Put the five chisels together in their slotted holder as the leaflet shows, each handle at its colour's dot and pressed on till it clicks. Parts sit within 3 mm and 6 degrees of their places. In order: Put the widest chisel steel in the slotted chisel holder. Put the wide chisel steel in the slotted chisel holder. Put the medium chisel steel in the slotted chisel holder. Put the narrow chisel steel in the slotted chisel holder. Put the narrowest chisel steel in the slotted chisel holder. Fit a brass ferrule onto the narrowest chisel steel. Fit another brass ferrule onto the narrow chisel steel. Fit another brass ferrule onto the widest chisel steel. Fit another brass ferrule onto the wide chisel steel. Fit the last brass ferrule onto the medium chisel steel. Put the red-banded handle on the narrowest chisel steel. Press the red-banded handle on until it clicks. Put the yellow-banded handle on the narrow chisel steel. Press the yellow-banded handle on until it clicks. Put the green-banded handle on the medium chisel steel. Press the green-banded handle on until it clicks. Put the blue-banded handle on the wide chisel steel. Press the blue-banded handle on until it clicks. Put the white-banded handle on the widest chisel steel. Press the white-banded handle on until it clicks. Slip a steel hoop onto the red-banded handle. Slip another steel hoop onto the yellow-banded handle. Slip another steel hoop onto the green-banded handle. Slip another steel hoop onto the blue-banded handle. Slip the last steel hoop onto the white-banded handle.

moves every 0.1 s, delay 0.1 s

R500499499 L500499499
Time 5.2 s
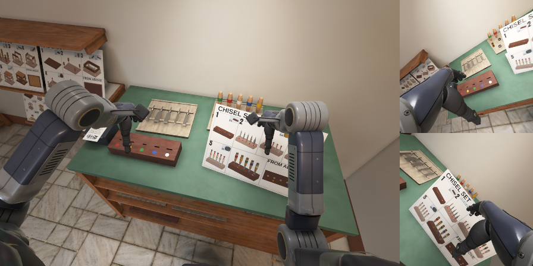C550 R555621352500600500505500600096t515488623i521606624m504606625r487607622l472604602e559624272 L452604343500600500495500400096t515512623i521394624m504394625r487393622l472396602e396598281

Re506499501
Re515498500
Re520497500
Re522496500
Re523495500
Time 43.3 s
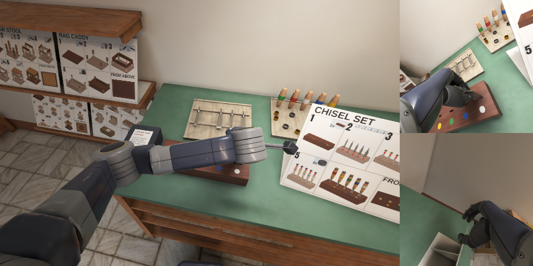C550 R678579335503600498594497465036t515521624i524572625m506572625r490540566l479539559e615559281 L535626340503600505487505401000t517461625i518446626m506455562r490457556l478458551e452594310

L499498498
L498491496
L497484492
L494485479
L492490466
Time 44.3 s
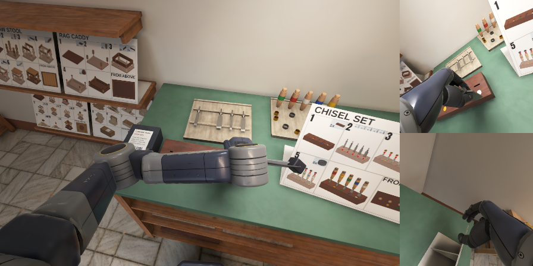C550 R678579335503600498594497465036t515521624i524572625m506572625r490540566l479539559e615559281 L531620326504600505487506401000t517461625i518446625m506455562r490457556l478458551e452596310

hold
L500499500
L501500509501501501500t501489496
L503501518
L504503524501501501500
L504504526501502501500
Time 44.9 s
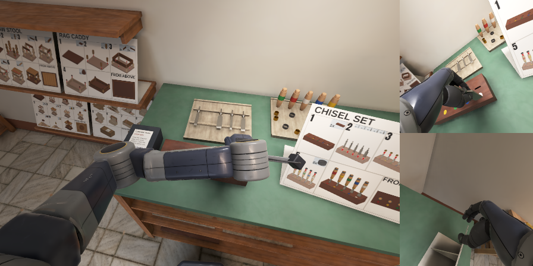C549 R678579335503600499594497465036t515521624i524572625m506572625r490540566l479539559e615559281 L532621330502600506486506401000t517461624i518446625m506455562r490457556l478458551e452595310

L503505523501502500500e498495503
L502506517501501500500e498496502
L501504508501501500500
L500501501
hold
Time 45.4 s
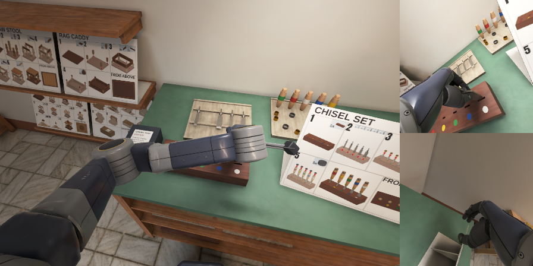C550 R678580335503600499594497465036t515521624i524572625m506572625r490540566l479539559e615560281 L534624340501600507483507402000t517461624i518446625m506455562r490457556l478458551e452593311

L499499499
hold
L499501499
L499504499
L499505499
L499504499
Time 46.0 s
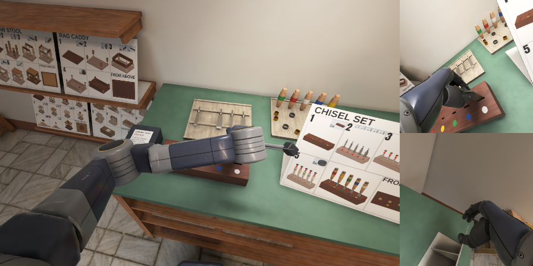C550 R678580335503600498594497465036t515521624i524572625m506572625r490540566l479539559e615560281 L534625341501600507483507402000t517461624i518446625m506455562r490457556l478458551e452594311

L499504499
L499505499
L499505499
L499505499
L499505499
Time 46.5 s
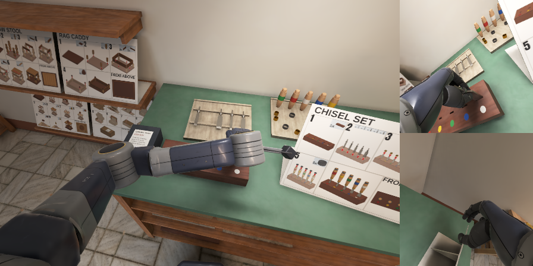C550 R678580335503600499594497465036t515521624i524572625m506572625r490540566l479539559e615560281 L534628341501600507483507402000t517461624i518446625m506455562r490457556l478458551e451595310

L499505499
L499504499
L498504499
L498505499
L499505499
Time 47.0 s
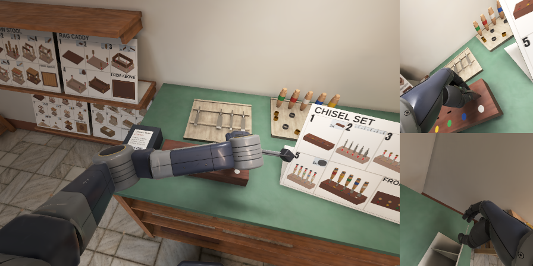C550 R678580335503600499594497465036t515521624i524572625m506572625r490540566l479539559e615560281 L534631341501600507483507402000t517461624i518446625m506455562r490457556l478458551e451597309

L499504499
hold
hold
L499504500
L499510499t501491497i501509497
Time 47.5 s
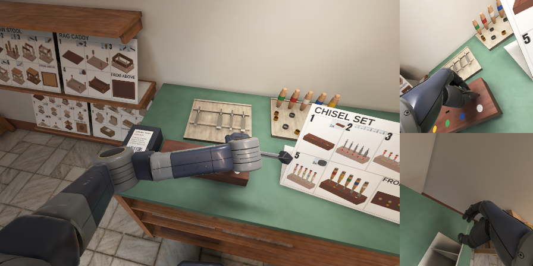C550 R678580335503600498594497465036t515521624i524572625m506572625r490540566l479539559e615560281 L534633341501600507483507402000t517461624i518446625m506455562r490457556l478458551e451598308

L499511499t500497499i500503499e499502499
L499509500t500501500i500499500
L499505500t500502500i500498500
Lt500503500i500496500
Lt500504500i499495500
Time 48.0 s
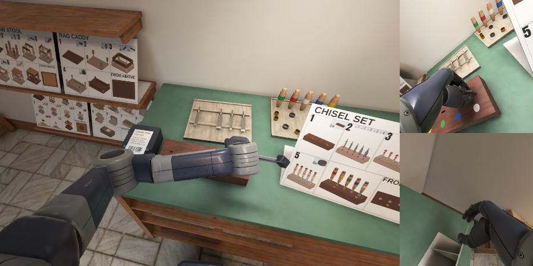C550 R678580335503600499594497465036t515521624i524572625m506572625r490540566l479539559e615559281 L534638341501600507483507402000t516463625i518445626m506455562r490457556l478458551e450599308

Lt500511500i499488500m500501505r500502504l501502503
Lt499510500i498489500m500501504r500501504l500501503
L499498498m500501508r500502507l500501504
L499490498r500500504l500501502
L499480499m500499504r500500503l500500502
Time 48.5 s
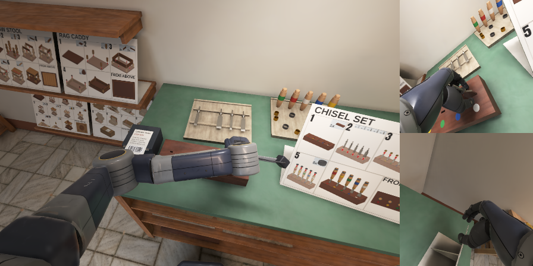C550 R678580335503600498594497465036t515521624i524572625m506572625r490540566l479539559e615559281 L534638341501600507483507402015t516474625i516432626m506457568r490459560l478459554e450599308

L499470500m500500502r500500502l501501504
L499462499m500500502r500500502l501501503e505483511
L499460499m500500502r500500502l501501503e506480512
L499461499m500500502r500500501e507482509
L499469499r500501501e507486506
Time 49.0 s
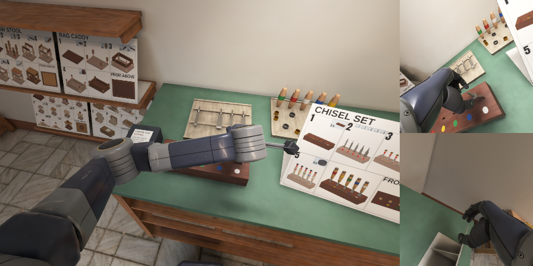C550 R678579335503600498594497465036t515521624i524572625m506572625r490540566l479539559e615559281 L534621341502600507483507402016t515475625i515431626m506457573r490459565l479461559e452592312

L499479498e505489505
L499489499
hold
hold
hold
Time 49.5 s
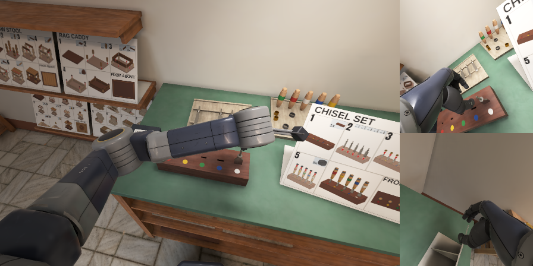C550 R678579335503600498594497465036t515521624i524572625m506572625r490540566l479539559e615559281 L534611341501600507483507402016t515475625i515431626m506457574r490460566l479461560e454587314

B501502503
B503508513
B507516528
B510524542
B513531553
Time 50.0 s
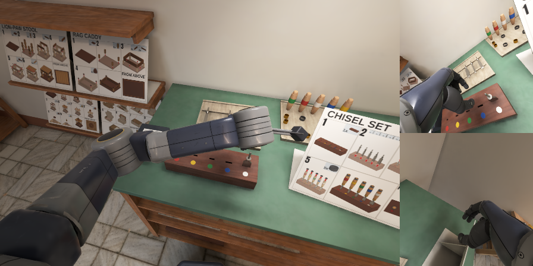C549 R677580335502600499594497465036t515521624i524572625m506572625r490540566l479539559e616559280 L533612341501600507483507402016t515475625i515431626m506457574r490460566l479461560e455587315

B514537562
B515540568
B516542571
B516542571
B515540568
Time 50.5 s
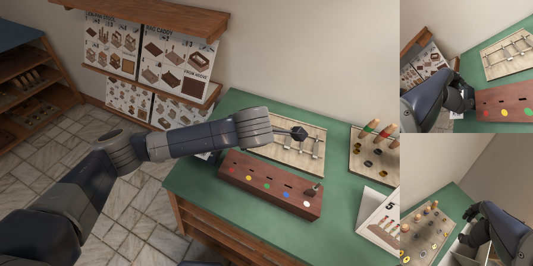C550 R678579335503600498594497465036t515521624i524572625m506572625r490540566l479539559e619559276 L534612341501600507483507402016t515475625i515431626m506457574r490460566l479461560e458587314

B514536562
B512531553
B509524542
B506516528
B503508514
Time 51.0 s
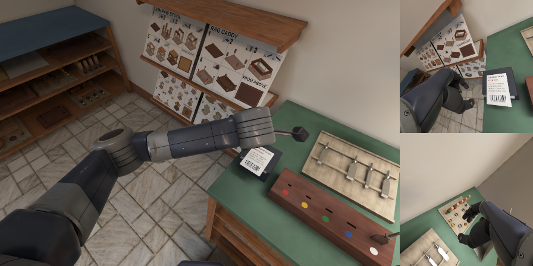C550 R679579334503600498594496465036t515521624i524572625m506572625r490540566l479539559e618559278 L535612340502600507483507402016t515475625i515431626m506457574r490460566l479461560e457587313

hold
hold
hold
hold
hold
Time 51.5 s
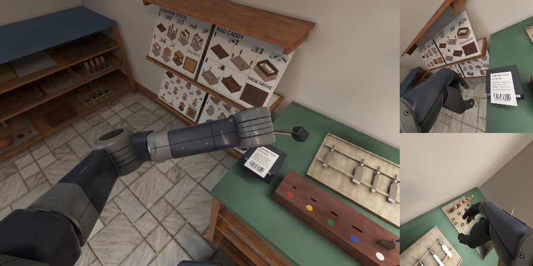C549 R678580335503600499594497465036t515521624i524572625m506572625r490540566l479539559e615559281 L534612341501600507483507402016t515475625i515431626m506457574r490460566l479461560e454587314

hold
hold
hold
R493503498500501500500
R486509498500503500500
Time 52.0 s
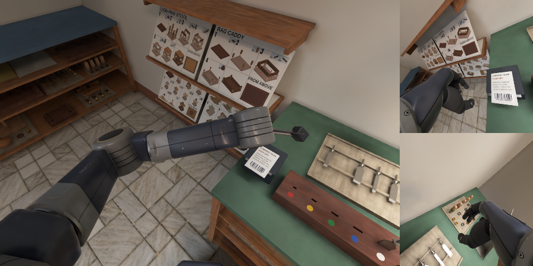C550 R678579335503600499593497465036t515521624i524572625m506572625r490540566l479539559e615559281 L534612341501600507483507402016t515475625i515431626m506457574r490460566l479461560e454587314

R479524498500506500500
R475538497500507500500
R474547497500508500500
R474549497500508500500
R473550497500508500500
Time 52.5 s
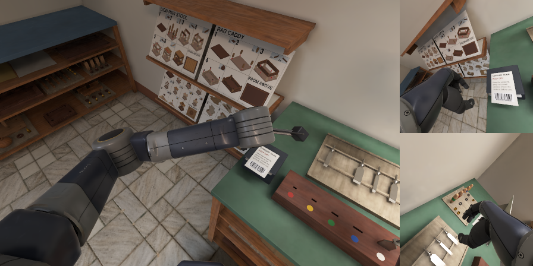C550 R666598334503600498588496453036t515521624i524572625m506572625r490540566l479539559e614574279 L534612341501600507483507402016t515475625i515431626m506457574r490460566l479461560e454587314

R473550497500508500500e489530497
R474550497500508500500
R476550497500508500500
R477549497500508501500
R479545498500508501500
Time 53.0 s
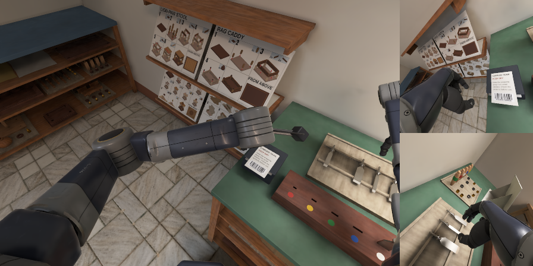C550 R653626333503600498580496441036t515521624i524572625m506572625r490540566l479539559e607592277 L534612341501600507483507402016t515475625i515431626m506457574r490460566l479461560e454587314

R484534498500506500500
R489522498500503500500
R494510498
R498502499
hold
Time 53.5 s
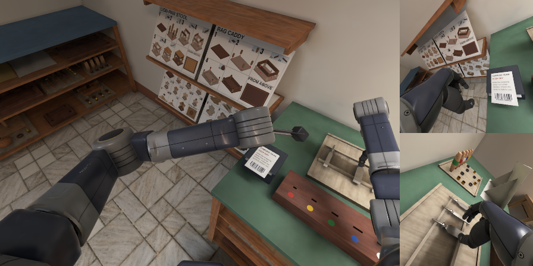C550 R647641333502600498576497435036t515521624i524572625m506572625r490540566l479539559e602599277 L534612341501600507483507402016t515475625i515431626m506457574r490460566l479461560e454587314

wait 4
R499498499
hold
hold
hold
R498505501 L500489498500504500500
R497512502 L502477496500510500500
R496518502 L506463494499515501500
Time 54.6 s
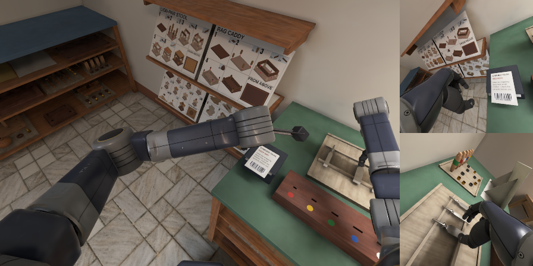C550 R647641333502600498576497435036t515521624i524572625m506572625r490540566l479539559e601599277 L535610341501600507481507402016t515475625i515431626m506457574r490460566l479461560e454586314

R497520501e497502501 L510453492499520501500e504474509
R498517500 L513448489499523501500e506471509
R500512499t500505500i500497500m500496500 L513447488499523501500e509471507
R499506499i500491500m500495500 L514446487499523501500e510468506
Rt500505500i500496500 L514447488499523500500
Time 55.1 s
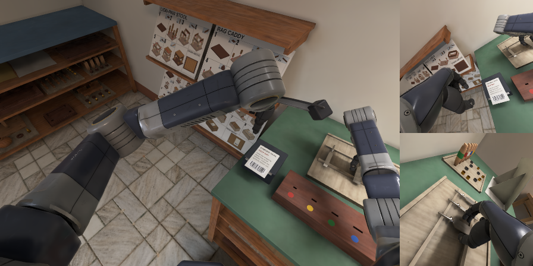C550 R646651334502600497576497435034t515522624i524572625m506571625r490540566l479539559e600601278 L541585336501600505446505416016t515475625i515431626m506457574r490460566l479461560e457573318

Rt500505500i500496500m500495500 L515447487498523500500
R499497498t500504500i500496500m500495500 L516447487498523501500
R499489498t500504500m500495500 L516448486499524501500
R499481499501499500500t500499500i500495500m500499500 L517449485499523500500
R495477498505495502500t500505499i500498500m500498499 L517452485499522500500
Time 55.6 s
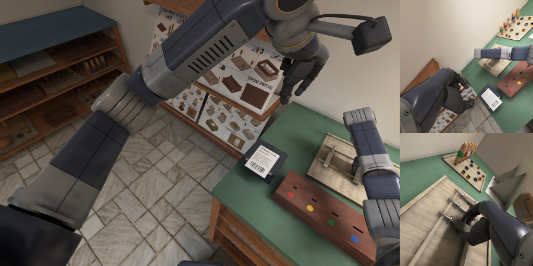C550 R646650334502600498576497435020t515528625i524563625m506564625r490540566l479539559e600601278 L550556329501600501415501447016t515475625i515431626m506457574r490460566l479461560e467555318

R490476496508491505500t501512497i499495499m500495498r500500498l500500498 L517458485500520500500
R484474494512487508500t500503500i500497500m500497500r500499500l500500501 L514475487500515500500
R480471494515484509500t500502501i500496500m500497501r500500501l500500501 L510492490500510500500e511491494
R477470493515483509500t500500501i500497500m500497501r500500501 L505500495500505500500e503497498
R475470494515482509500t500503500i500496500m500496500 L500500498
